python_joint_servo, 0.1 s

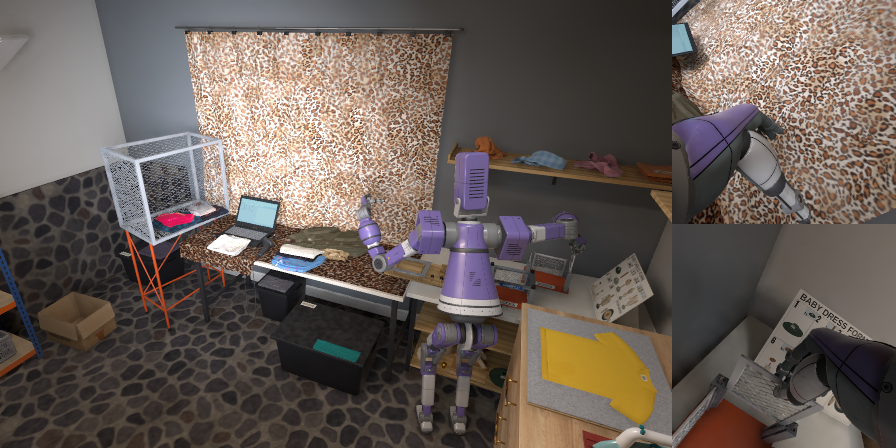R joints 129 79 -121 64 -120 80 -75, 387 -715 226, 2 -5 -100, -38 -92 4, 0, tips 15 39 125, 24 54 126, 7 53 126, -10 43 56. L joints 45 33 34 105 68 -60 60, 560 412 458, 67 -74 -2, -74 -67 0, 96, tips 15 12 123, 21 -106 124, 4 -106 125, -13 -107 122. Torso joints 434. Base. Camera -1641 557 1340, 90 4 -43, 4 -100 1
right.servo_j([2.251, 1.381, -2.105, 1.123, -2.094, 1.405, -1.303])
right.gripper.move(0.000)
right.move_thumb(0.015, 0.039, 0.125)
right.move_index(0.024, 0.054, 0.126)
right.move_middle(0.007, 0.053, 0.126)
right.move_ring(-0.010, 0.043, 0.056)
left.servo_j([0.791, 0.576, 0.598, 1.829, 1.190, -1.051, 1.054])
left.gripper.move(0.096)
left.move_thumb(0.015, 0.012, 0.123)
left.move_index(0.021, -0.106, 0.124)
left.move_middle(0.004, -0.106, 0.125)
left.move_ring(-0.013, -0.107, 0.122)
torso.move(0.434)
base.move(0.000, 0.000, 0.000)

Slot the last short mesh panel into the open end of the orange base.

right.servo_j([2.179, 1.358, -2.117, 1.097, -2.065, 1.341, -1.266])
right.move_thumb(0.014, 0.051, 0.121)
right.move_index(0.023, 0.050, 0.124)
right.move_middle(0.006, 0.046, 0.123)
